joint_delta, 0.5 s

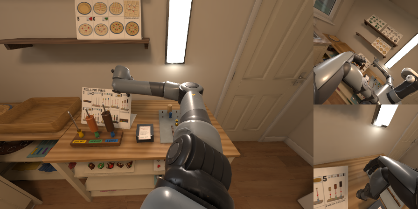R joints 32 87 -31 95 50 -95 128, 556 -611 293, 32 -10 -94, -31 -95 -1, 61, tips 17 8 124, 27 85 125, 6 85 125, -13 40 66. L joints 16 59 68 114 -39 102 -105, 169 294 632, -27 -93 -24, -96 28 -1, 96, tips 17 13 122, 29 -106 123, 6 -107 125, -18 -107 121. Torso joints 669. Base. Head -62 34. Camera 92 -78 663, 39 -73 -56, -88 -47 0

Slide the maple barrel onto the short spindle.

R378536518421517597536501t500500500i500500500m500500500r500500499 Lt500500500 B500500500 E501500
